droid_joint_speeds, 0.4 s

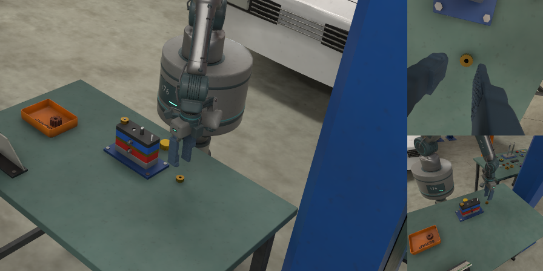R joints -47 40 109 0 31 -50, 387 380 84, 0 -1 -100, -99 -12 0, 38. Torso joints 244. Base. Camera 1369 1477 1170, -57 -60 -56, -77 62 12

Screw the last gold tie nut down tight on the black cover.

[-0.01, 0.19, -0.03, 0.02, -0.16, -0.15, 0.58, 0.000, 0.000, 0.000, 0.000]
